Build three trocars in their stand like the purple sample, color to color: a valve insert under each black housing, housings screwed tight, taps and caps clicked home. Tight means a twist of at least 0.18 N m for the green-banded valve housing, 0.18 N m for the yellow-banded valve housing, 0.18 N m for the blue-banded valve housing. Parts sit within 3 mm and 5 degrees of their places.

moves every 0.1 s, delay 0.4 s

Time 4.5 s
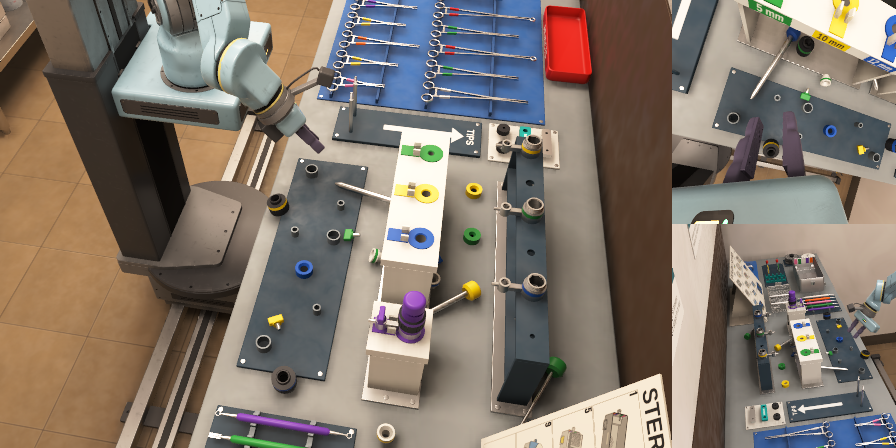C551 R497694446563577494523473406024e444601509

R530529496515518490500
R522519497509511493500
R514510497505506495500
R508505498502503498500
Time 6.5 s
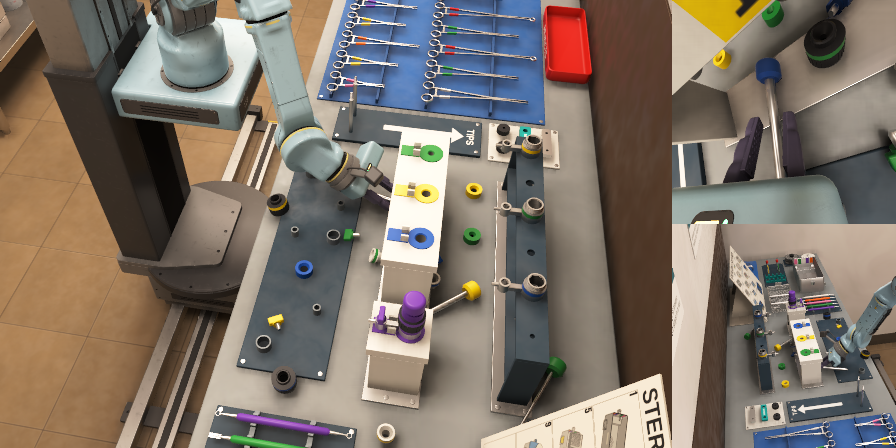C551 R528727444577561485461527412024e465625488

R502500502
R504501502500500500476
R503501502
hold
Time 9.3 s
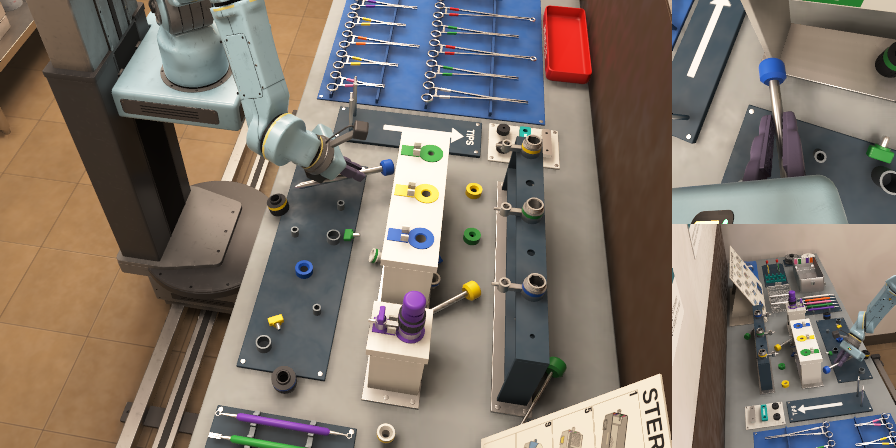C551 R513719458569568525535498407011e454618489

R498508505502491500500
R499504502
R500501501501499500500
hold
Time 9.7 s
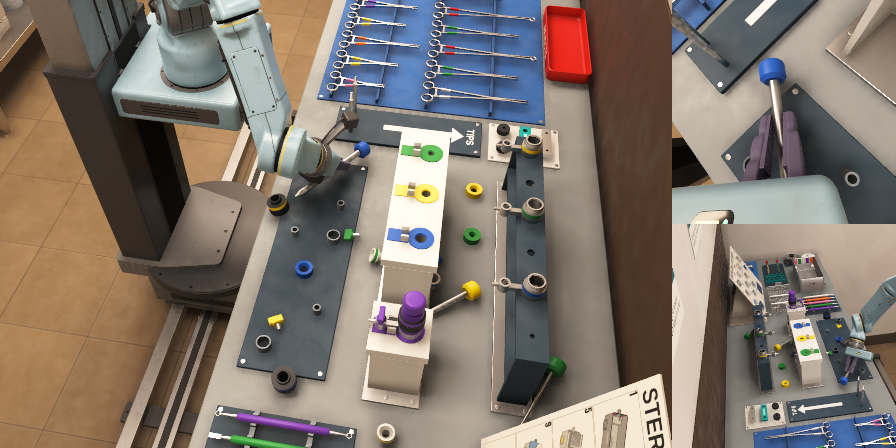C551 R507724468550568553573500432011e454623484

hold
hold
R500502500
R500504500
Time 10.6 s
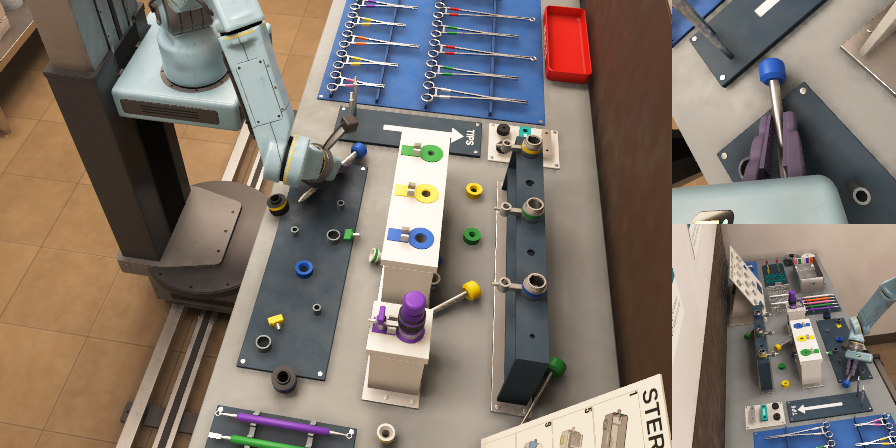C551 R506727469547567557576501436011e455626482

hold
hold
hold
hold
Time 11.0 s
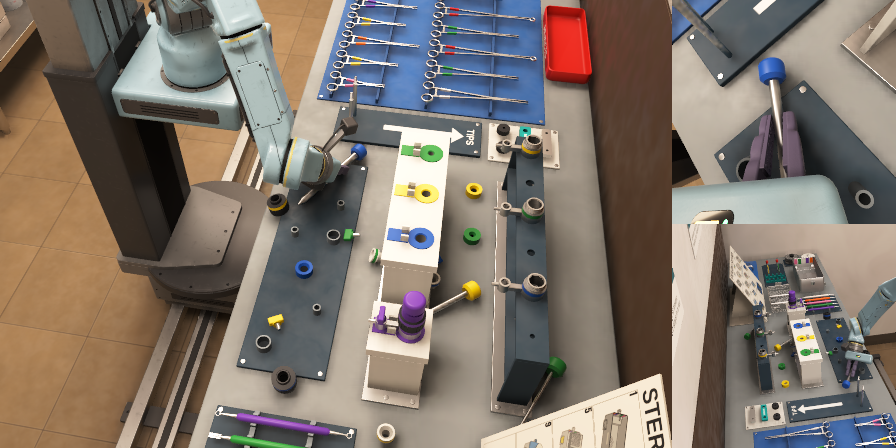C551 R506727469548567557576501435011e455627481

R500500499500500500510
R500500499500500500509
hold
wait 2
R501500499
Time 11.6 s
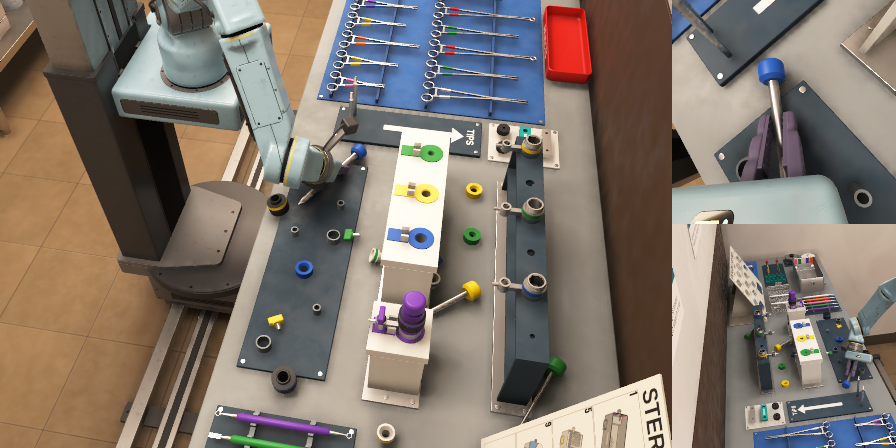C551 R506727469547567557576501436016e455627481

R502500498
R502500499
hold
hold
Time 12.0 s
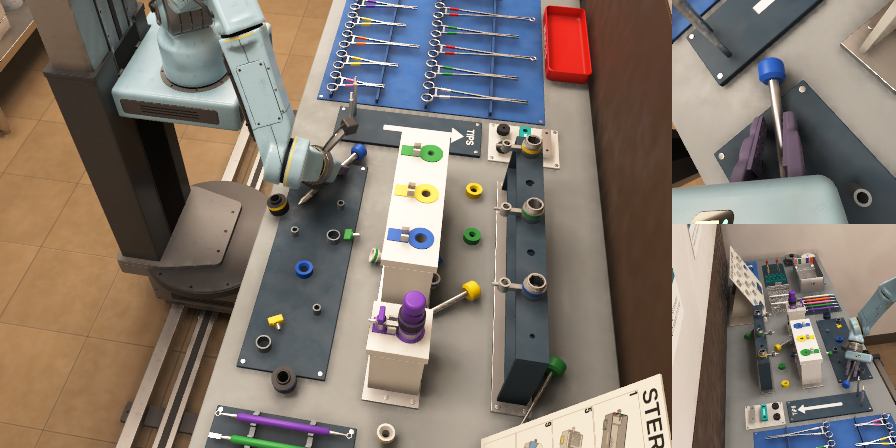C551 R506727469547567557576501435020e455627481

R500499499
R500494499499503500500
R501489496499506501500
R504483489498512501500
R509480478498519501500
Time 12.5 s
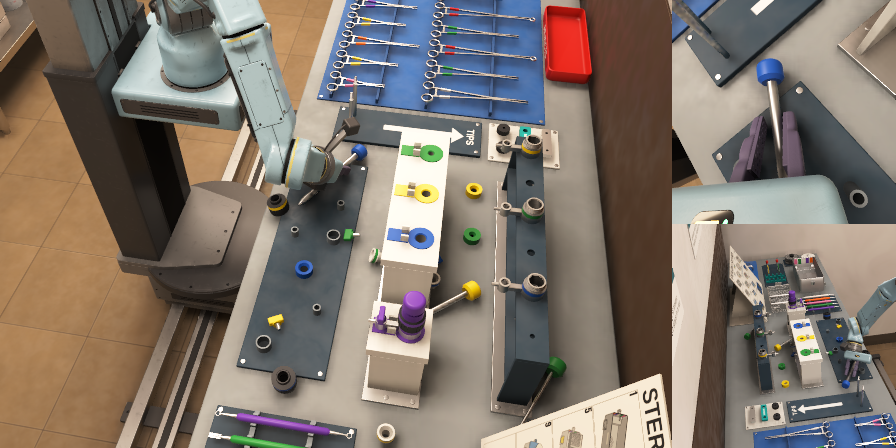C551 R507727468547567557576501436020e456627481

R512483467498526500500
R516490457498532498529
R520496454500534494500
R522499453501534489500
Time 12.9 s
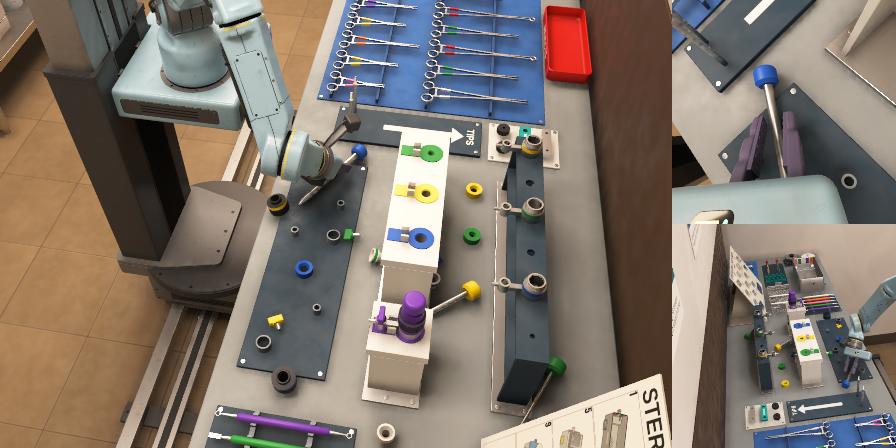C551 R508723466552569551569500428020e455623484

R522502455502530486500
R523504458502525485500
R522505465501518487500
R520506473501513489500
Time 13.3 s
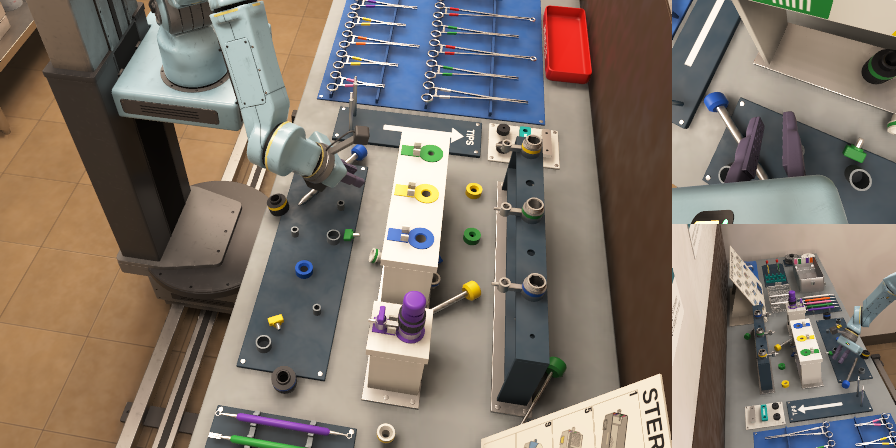C551 R515718449571567522532498405028e455621487

R514505484501508492500
R507503493
R503501499
R502501500
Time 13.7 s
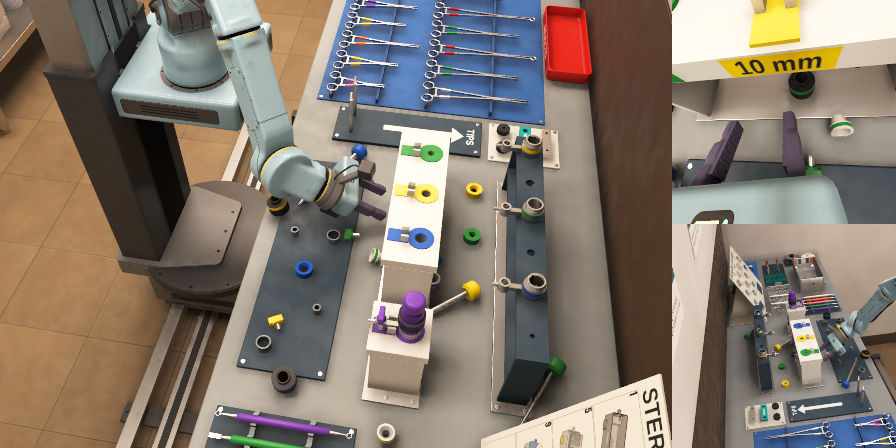C551 R525719431586551494494499400049e456629480

hold
hold
hold
hold
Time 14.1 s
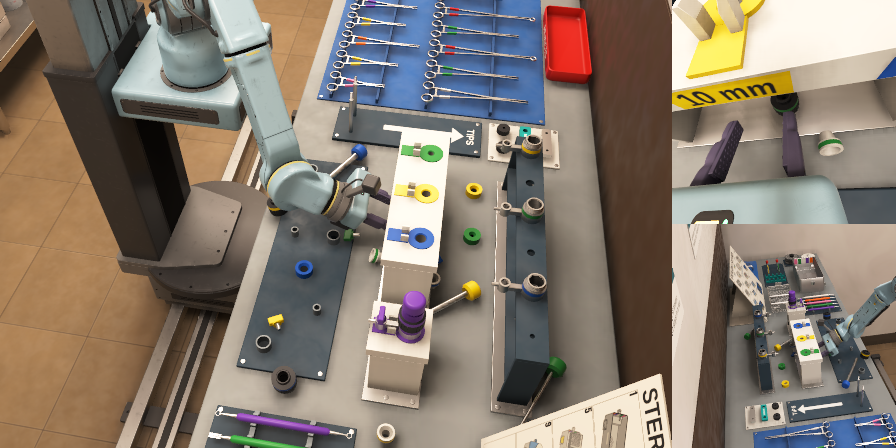C551 R529720426588545488487500401049e457633477

hold
R500500501
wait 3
R500495500500504501500
R499490500501508502500
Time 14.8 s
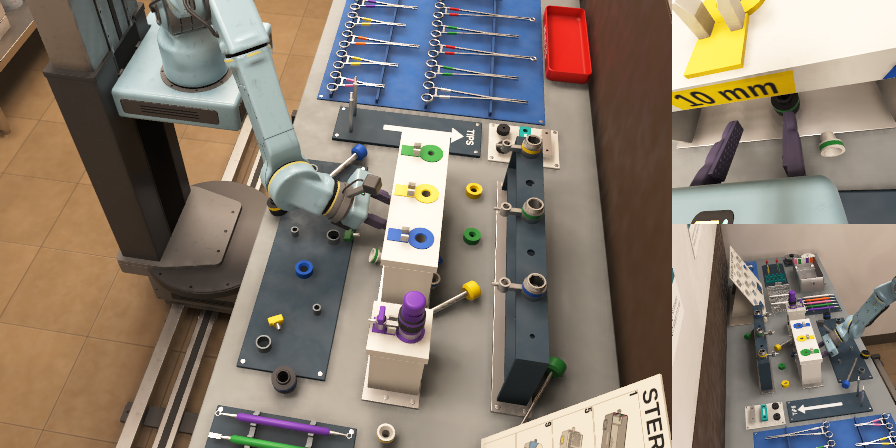C551 R529721427588545488487500401049e457633477

R496486502502512503500
R492486502502516503500
R491492505500517501500
R490501506499517500500
R494509504498517498500
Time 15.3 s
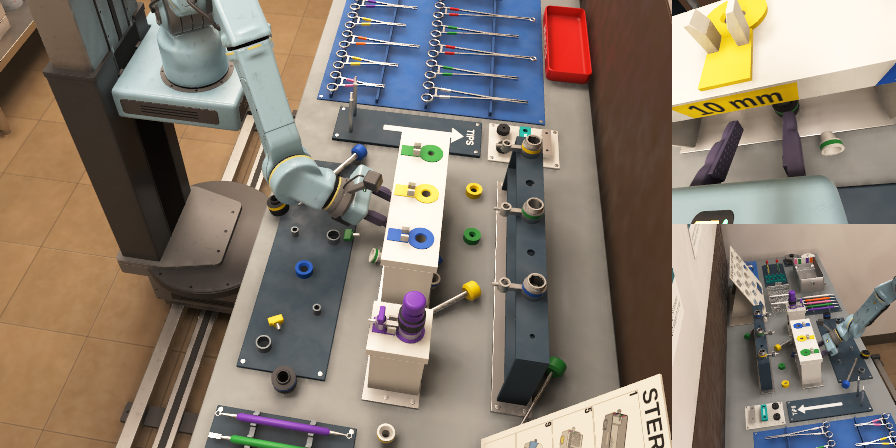C551 R529718427587547484481501402049e458630480

R499512501496517495500
R505513496495516493500
R508510492495513493500
R507506493497508496500
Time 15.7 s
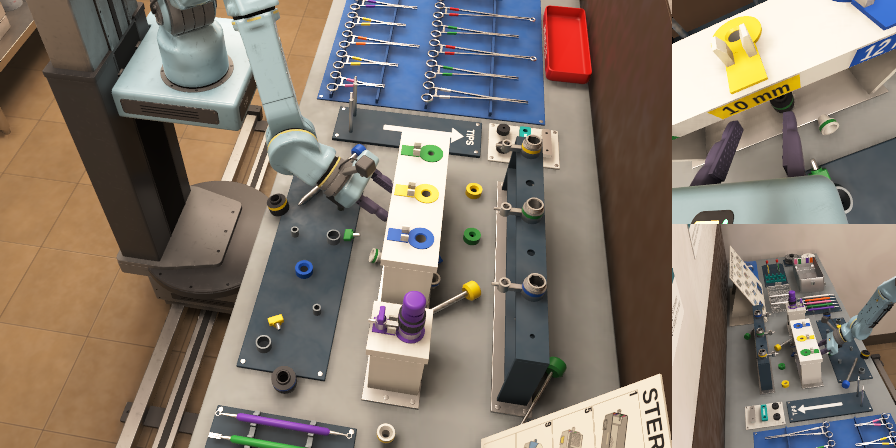C551 R525715428579549464458501409049e461623488

R504503495499504498500
R502501498
R501501499
hold
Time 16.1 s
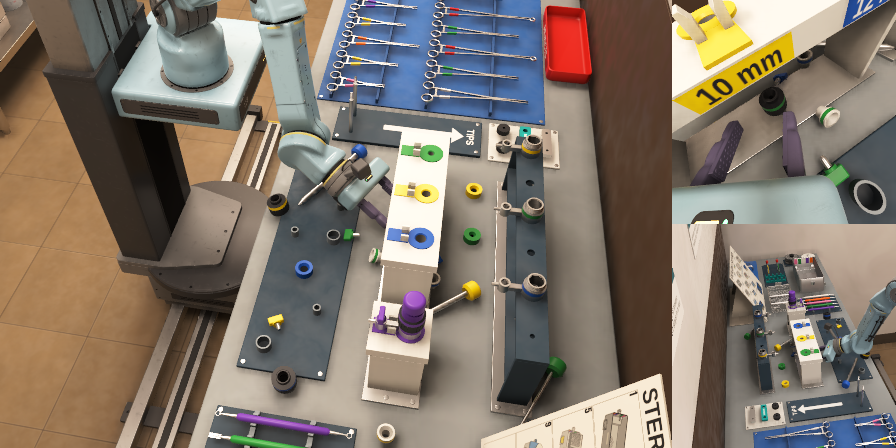C551 R526720427572539443438500421049e472627491

hold
R504502496
R508504493
R510505491
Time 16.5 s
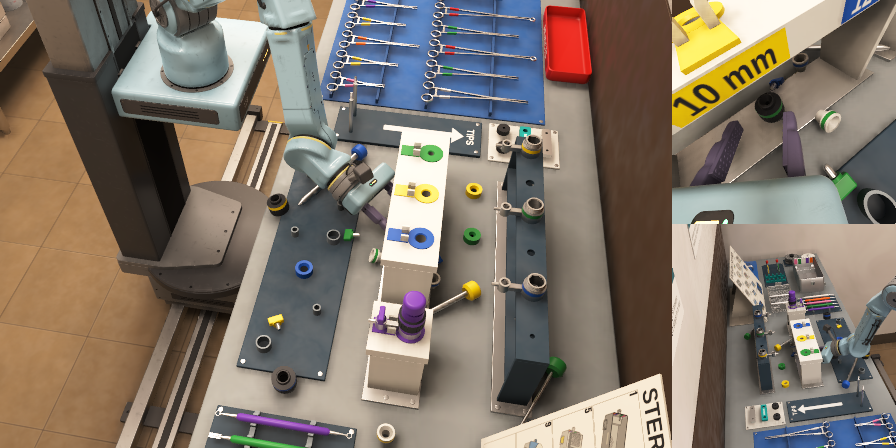C551 R528721426571537440435501424049e474629491

R510505491
R509505492
R508504494
R505502497
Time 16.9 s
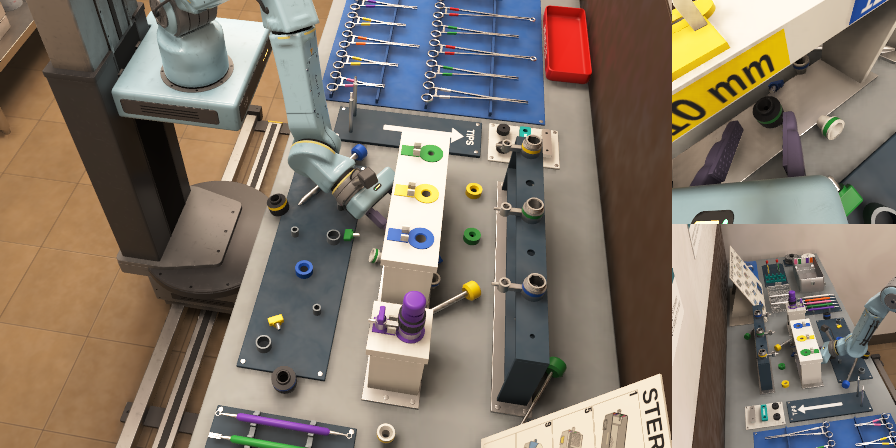C551 R530722424571537440436501424049e475631491

hold
hold
hold
R502500500
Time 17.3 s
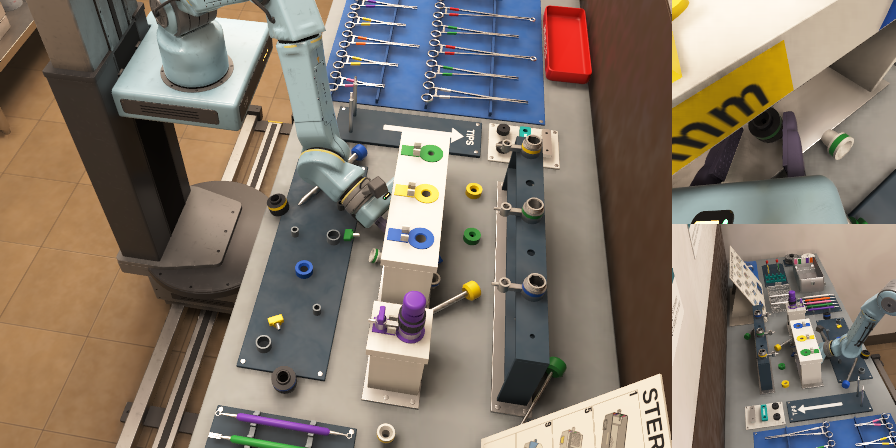C551 R534724421571538441436501424049e477634489

R504501501500500500460e500502499
R504501501500500500460e500501499
R501500500500500500460e500500499
R500500500500500500464
hold
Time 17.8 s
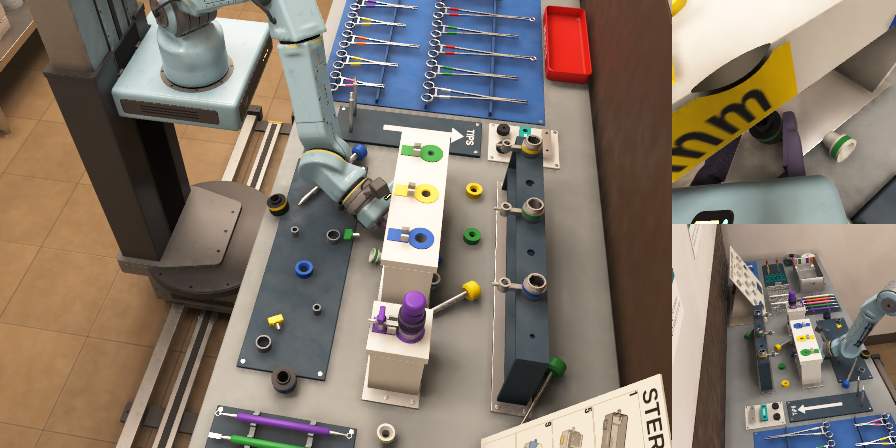C551 R534724421571537440436501424049e477635489

hold
hold
hold
R497498502
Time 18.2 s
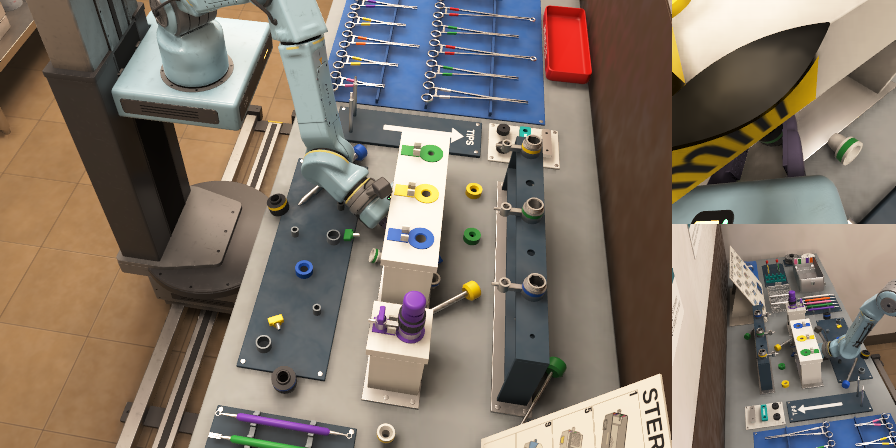C551 R535725421571537440435501424035e477635489

R493496506
R486492512500498500500
R479488519500496501500
R473480527500493501500
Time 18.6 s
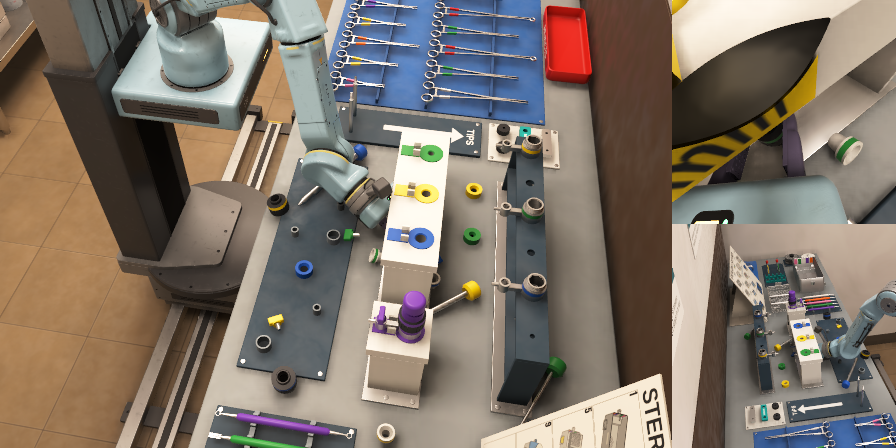C551 R535725421571537440435501424035e477635489

R472475532501490501500
R474469533501488501500
R481464532501487500500
R493462526501488500500
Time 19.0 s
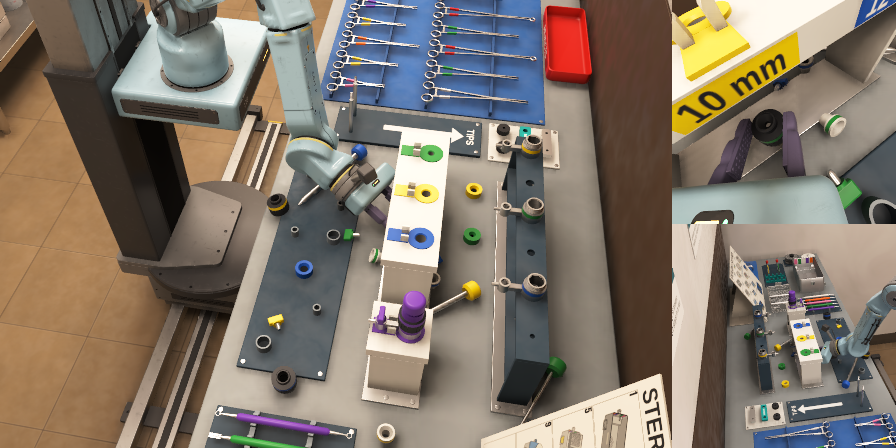C551 R528720428573538443439500421035e474629491

R505462518501489500500e475476519
R516462511500489500500
R525461506500489500500
R532461504500489500500
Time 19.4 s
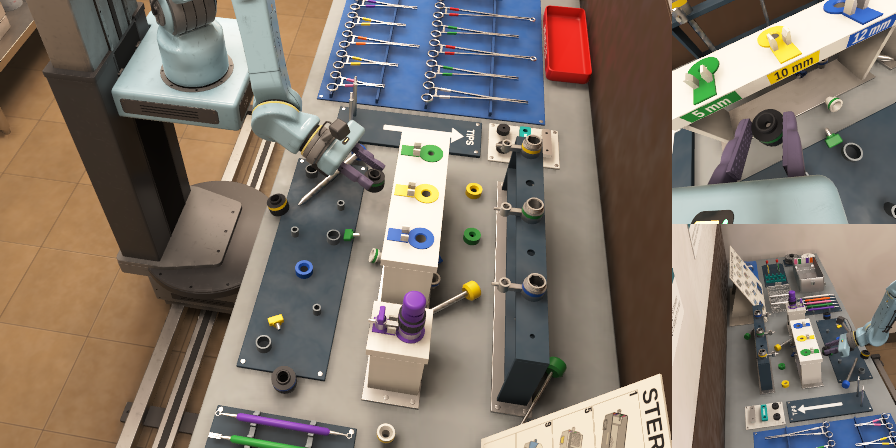C551 R518706441582539457453501412035e460615497

R534464503499489499500
R532474501499491499500
R530485500500494499500
R526496501500496499500
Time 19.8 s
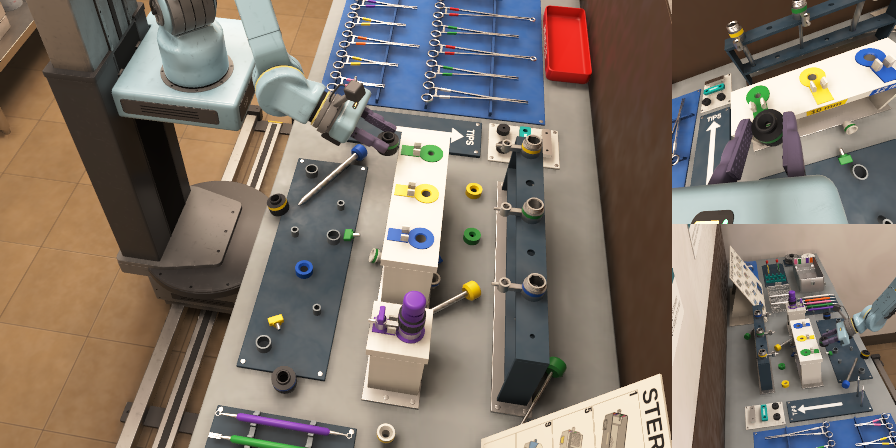C551 R526688446588539472469501405035e453606505

R520505500499497500500
R512508499499498500500
R504506500
R500503501
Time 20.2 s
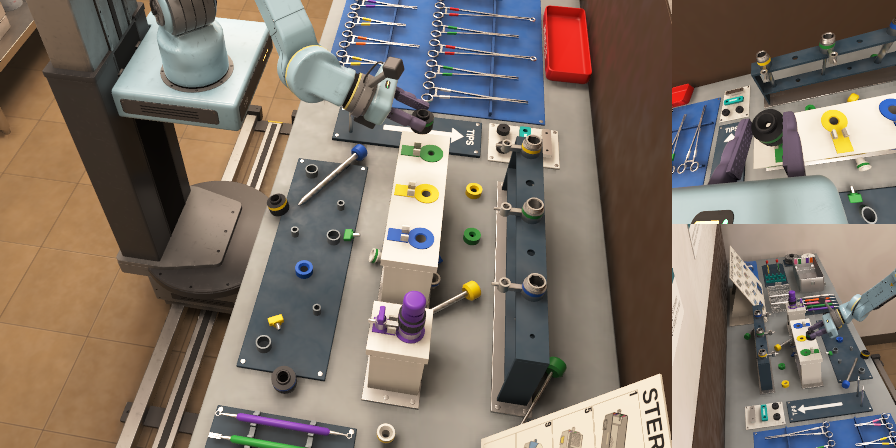C551 R540679446591538482480501402035e454606506

R500502501
R500501500
hold
hold
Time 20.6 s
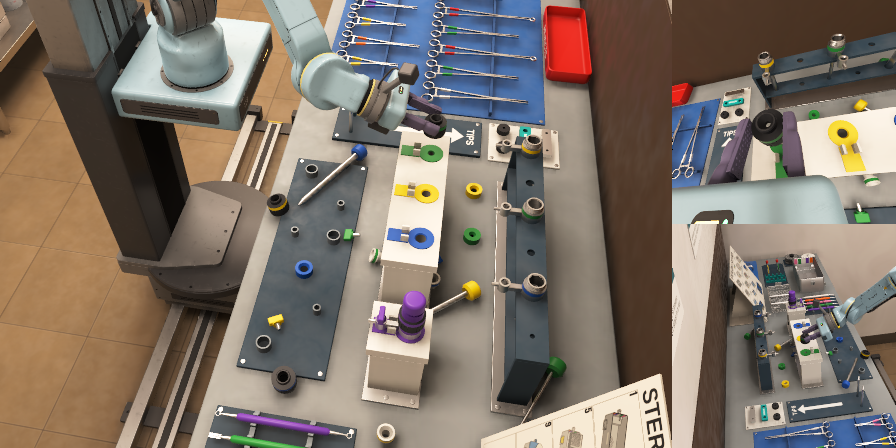C551 R544682446591538484483500402035e458609504

hold
R496499501500499500500
R490499502500497500500
R478504505501494500500
R467511508501489501500
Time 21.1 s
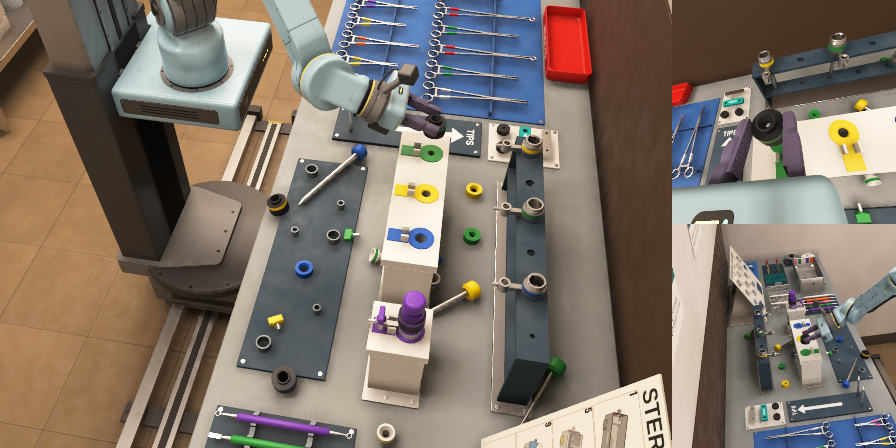C551 R544682447591538484483500402035e458609503

R461523511501484501500
R460534511501480501500e481515469
R465543508501477500500
R470548506501476500500
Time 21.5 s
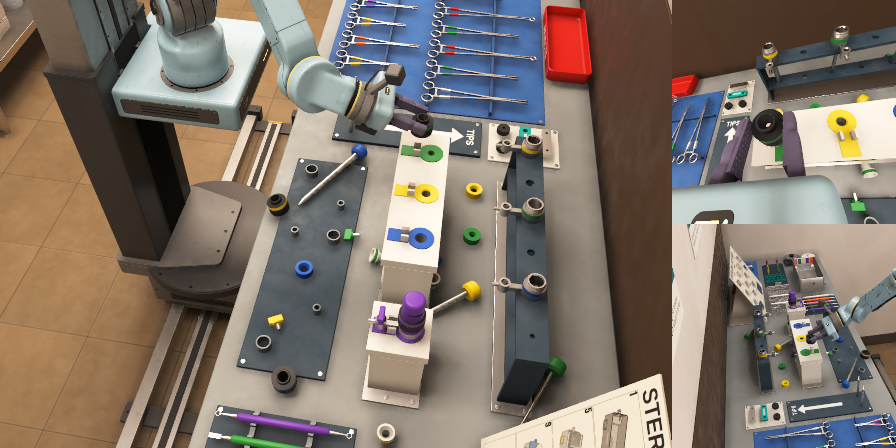C551 R537683448592538490489501401035e455608503

R478550503500477500500
R482550501500479500500
R486544500501484499500
R490535500501488499500
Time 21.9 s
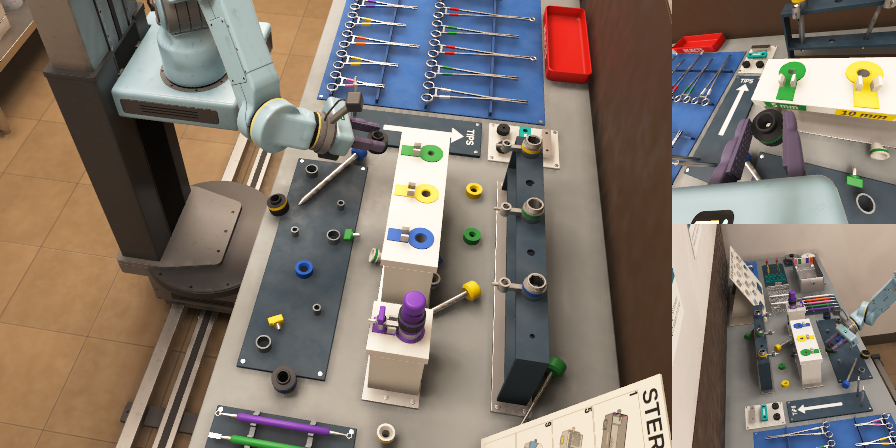C551 R521698452591538518519501402035e447614491

R495521500500493500500
R498510500500497500500
R500503501
R500502500
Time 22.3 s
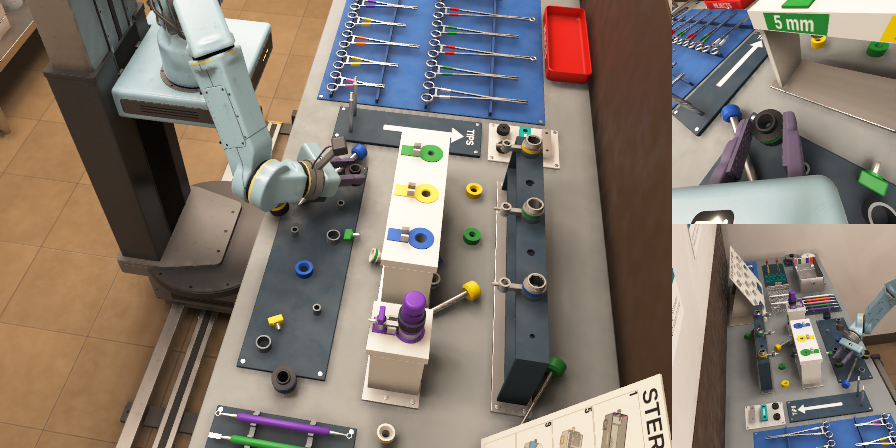C551 R514718453582537543546501411035e446631474

hold
hold
hold
R500501500
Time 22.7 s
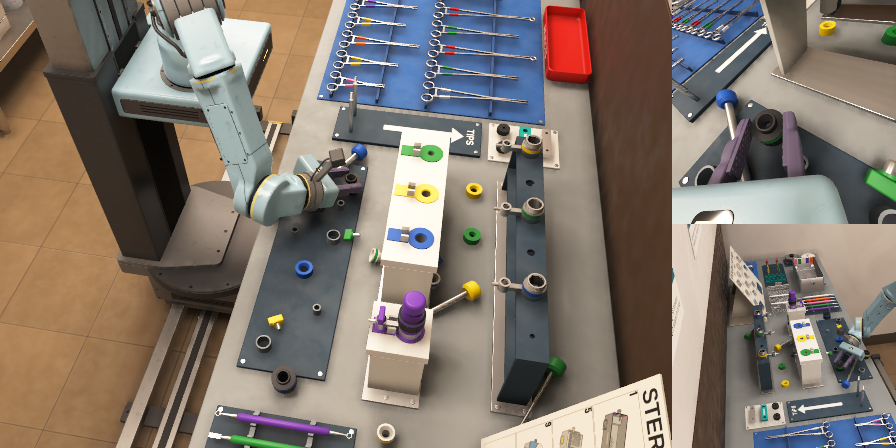C551 R513722453580537547550501413035e446637471

R500503500
R500505500
R500506500
R500505500
R500500500
hold
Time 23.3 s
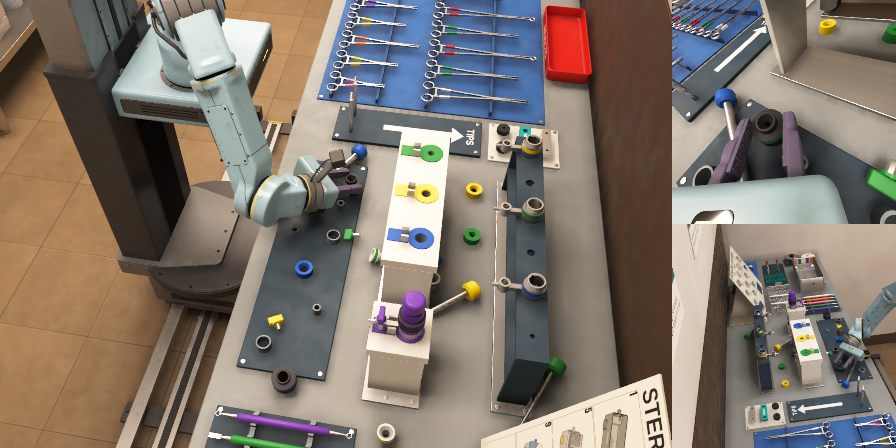C551 R513723453580537547550501413035e446637470

hold
hold
hold
hold
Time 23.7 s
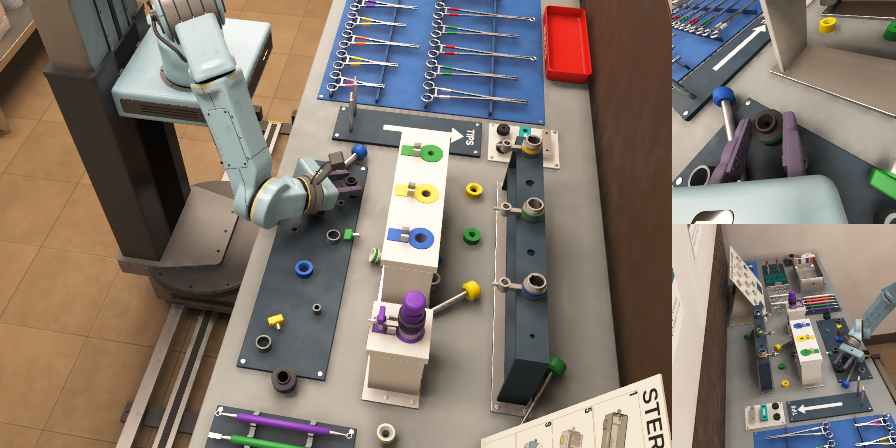C551 R513724453581536547550501413035e446638470

R500500500500500500510
R500500500500500500509
hold
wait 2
R501500498
